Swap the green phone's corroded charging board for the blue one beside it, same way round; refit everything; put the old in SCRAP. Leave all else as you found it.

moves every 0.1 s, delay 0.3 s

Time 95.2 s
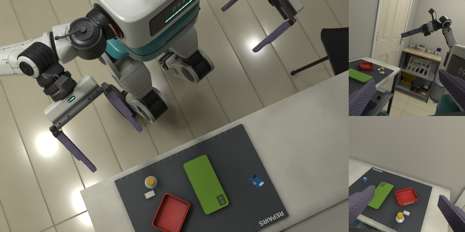C575 R467737294558551437425504434128e368746351 L544751377424509436437463569128e588801471

hold
R500498500 L500498500
R500492500e500492500 L500492500e500492500
R500485500e500484501 L500485500e499485501
R500479500e500479500 L500479500e500479500
R500475500e501477497 L500475500e503477498
R500475500e501478496 L500475500e503477498
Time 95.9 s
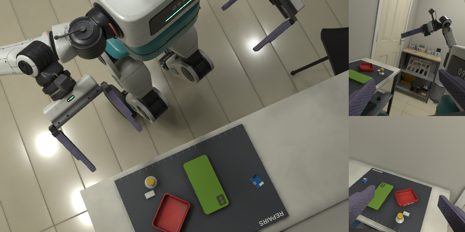C575 R467734294558551437425504434128e368745350 L544749377424509436437463569128e589799470

R500479500e501480498 L500479500e501479500
R500481500e500480500 L500481500e499481501
R500480500e500479500 L500480500e499480500
R500479500e500479501 L500479500e500479500
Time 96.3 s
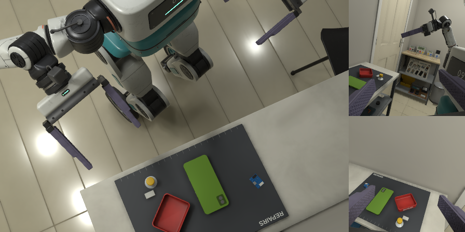C575 R467724294558551437425504434128e368735349 L544738377424509436437463569128e590789470

R500480500e500480501 L500480500e500480500
R500481500e500480501 L500481500e499481501
R500481500e499480502 L500482500e499481501
R500485500e499482504 L500485500e497483502
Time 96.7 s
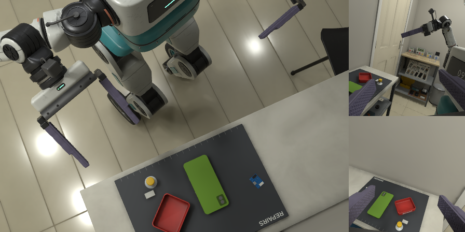C575 R467715294558551437425504434128e368726349 L544729377424509436437463569128e590780470

R500492500e499488504 L500491500e496489502
R500497500
hold
hold
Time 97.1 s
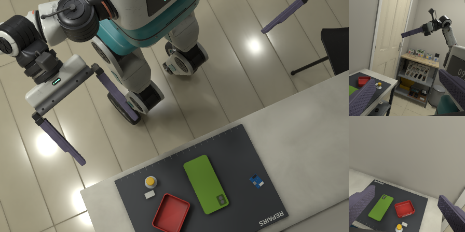C575 R467707294558551437425504434128e368718350 L544722377424509436437463569128e589772470

hold
hold
R508509494503501501500 L499500501498503506500
R516521486506502502500 L500499501496507514500
R526534478509504504500 L505495500494510523500
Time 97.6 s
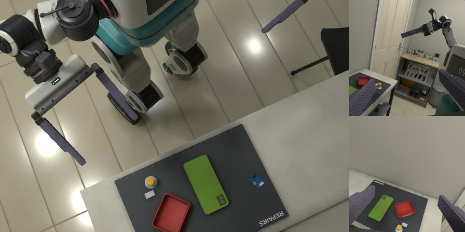C575 R467707294558551437425504434128e368717351 L544722377424509436437463569128e588771470

R534544475511506506500 L510489500493511529500
R539551477512506507500 L521483498494509533500
R540555481511506507500 L532477494496505536500
R540556487509507507500 L541475488499499536500
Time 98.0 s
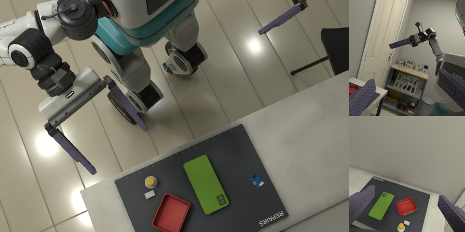C575 R473716288555558439423507437128e371712342 L544721377418490443452456576128e581779467

R540557492507507507460e566545450 L547477481503493535500
R539558497506507507460e559537467 L548484473508487533500
R538558502504506506460 L544492466513482528500
R536559507503505506500 L531505461519477520500
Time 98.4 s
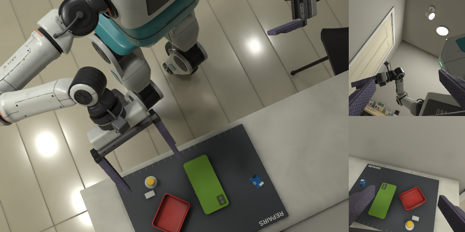C575 R490740279542573446416509446128e394723311 L557712374432446450485444581128e568789460

R534557510503504505473 L518517461522475511464e518484538
R525542510501503504500 L506520472519479502500e529475537
R516527508500502502500 L498519481514485496500
R512521507500501501500 L492517485511489494500
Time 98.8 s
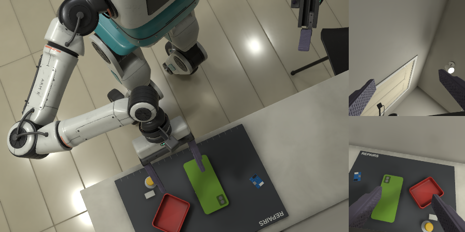C575 R507766279530581449411504455090e418739300 L575709359473438426493425566128e564791465

R512520506501501501500 L491517485511490493500e560432521
R511517506501501501500 L493522484513488491500e554433507
R508515505500501501500 L495532481515486486500e536456490
R507513505 L491539478517486483500e524478476
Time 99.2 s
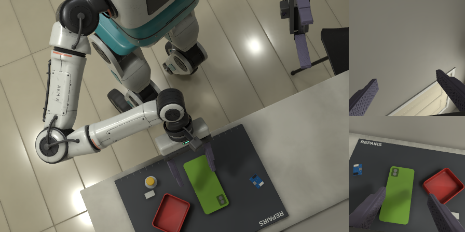C575 R516780283525583449409501458084e430747299 L575717349493457410478413544107e580777478

R505507503 L488546474518486478500e516492464
L488552471519485473500
R500500500 L491554469518486470500
L494555468517487469500
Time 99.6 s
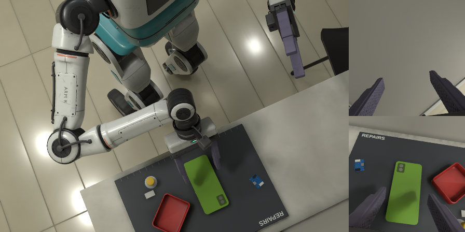C575 R520787285523583449409500459084e435751300 L572730341505476403454413519092e597757475

L499554468516488468500
R500500500 L502552468515488468500
L506547469513489470500e486512458
L507542473511491473500e486509464
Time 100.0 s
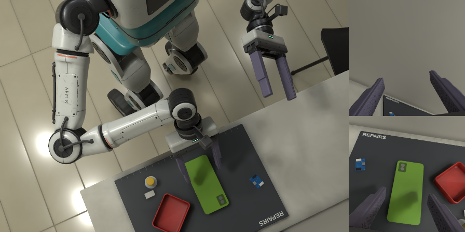C575 R520788286523583449409500459084e435751300 L568753327521496402421441485092e597762454

L507531480508493480500
L505520487505496488500
L503510494503498494500
hold
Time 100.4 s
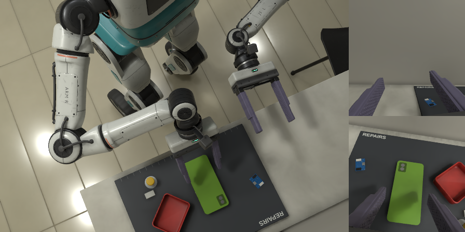C575 R520788286523583449409500459084e435751300 L570774314537500407408487464092e591768436

L500500500
hold
R500501500
R499507500 L500500500
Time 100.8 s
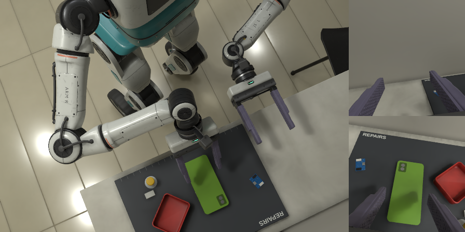C575 R520788286523583449409500459084e435751300 L571780310541500409409500459092e588770431

R499514500
R499519500
R499520500
R499517500
R500512500
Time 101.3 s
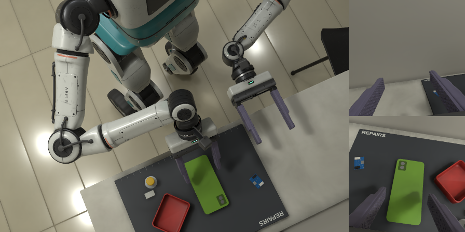C575 R520791286523583450409500459084e434752301 L571779310541500409409500459092e588770431

R500506500
R500502500
hold
R500500500500500500476
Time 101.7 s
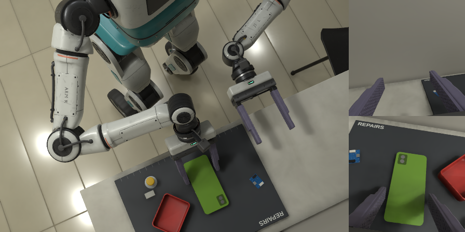C575 R520798286523583449409500459084e433755302 L571779310541500409409500459092e588770431

hold
hold
hold
hold
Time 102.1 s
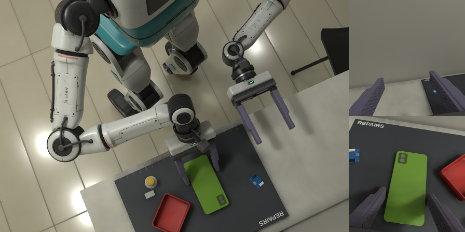C575 R520799286523583449409500459083e432755302 L571780310541500409409500459092e588770431

hold
R500492500
R501482501
R507469503
R514460508e525477489
R526456515e538462485
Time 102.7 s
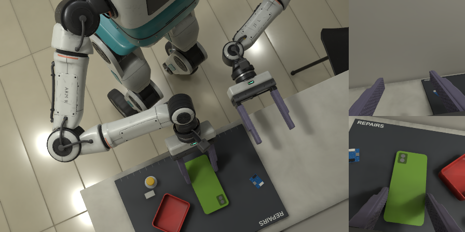C575 R520798286523583450409500459075e433754302 L571780310541500409409500459092e588770431

R537458521e549455488
R545466526e555453495
R549474528e555453503
R552481530e555458511
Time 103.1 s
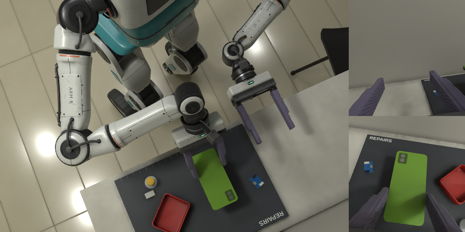C575 R526782289523583450409500459075e443745297 L571779310541500409409500459092e588770431

R553487531e555474519
R551494529e551490524
R546500526
R534505519
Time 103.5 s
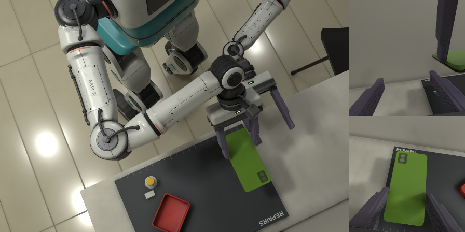C575 R547770301522584450409500460075e468725298 L571780310541500409409500459092e588770431

R521507512
R509505505
R503502501
hold
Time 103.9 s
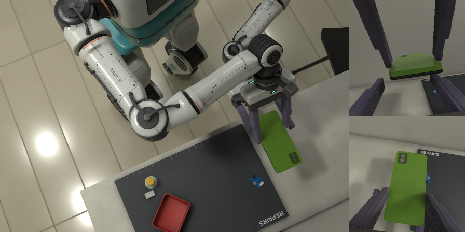C575 R567770312522583449409499460075e488722308 L571780310541500409409500459092e588770431

hold
L500496500
L500492500
L500493500501500500500
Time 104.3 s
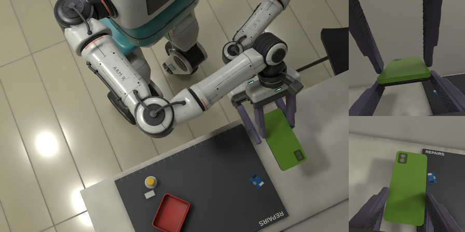C575 R570771313523583450409500459075e490723310 L571780310541500409409500459092e588770431

L500496500
hold
hold
L500500500500500500468
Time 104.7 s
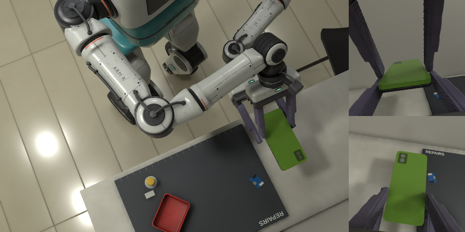C575 R570771313523583450409500459075e490723310 L571777310541500409409500459092e589769431

hold
hold
hold
hold
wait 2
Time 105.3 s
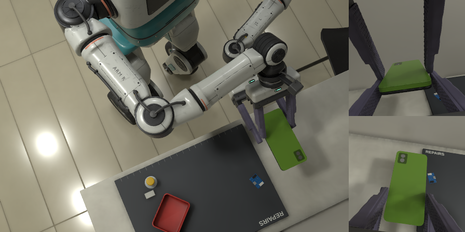C575 R570771313523583450409500459075e490723310 L571777310541501409409500459084e589768431

hold
R500495500
R500491500
R500488501
R500487501
R500488501
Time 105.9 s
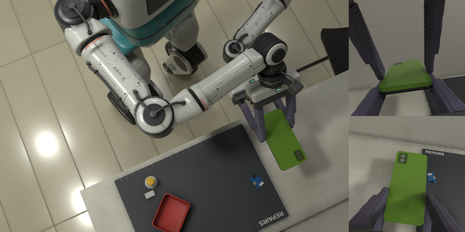C575 R570771313523583450409500459075e490723310 L571777310541501409409500459076e589768431

R500491500
R499491500
R499491500e499488500
R500491500e500484501
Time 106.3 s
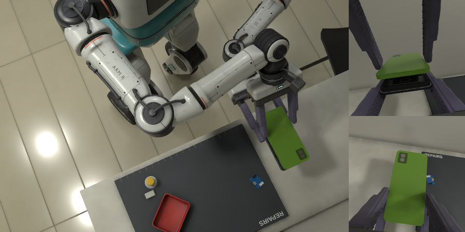C575 R570766313523583449409500459075e490720310 L571777310541501409409500459076e589768431

R500491500e500487501
R500494500
R500498500
hold
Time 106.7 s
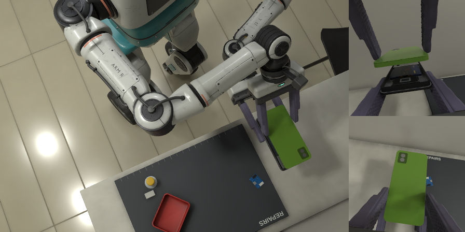C575 R570762313523583449409500459075e490716310 L571777310541501409409500459076e589769431

hold
R491499495
R481499489
R469505482
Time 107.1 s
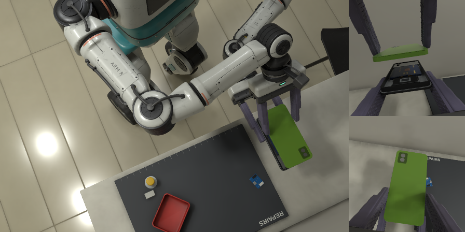C575 R570760313523583450409500459075e490714310 L571777310541501409409500459076e589768431

R459513477
R453519473
R451522472
R452525472
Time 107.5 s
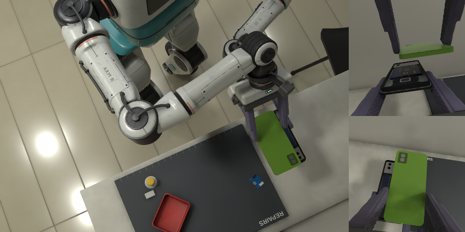C575 R559762308524583449409501459075e482715305 L571777310541501409409500459076e589768431

R454529473
R456533475500500501500
R459537477
R467541481e461513501
